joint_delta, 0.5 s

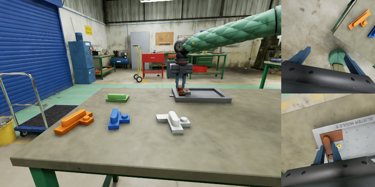R joints 105 35 -115 76 -74 77 58, 946 -263 51, 0 0 -100, -36 -93 0, 22. L joints 111 74 -91 119 104 -104 47, 611 427 238, 0 0 -100, 0 -100 0, 110. Torso joints 528. Camera 282 138 262, 92 -24 -32, -26 -97 -3

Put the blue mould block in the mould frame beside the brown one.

R503500501500501504500515
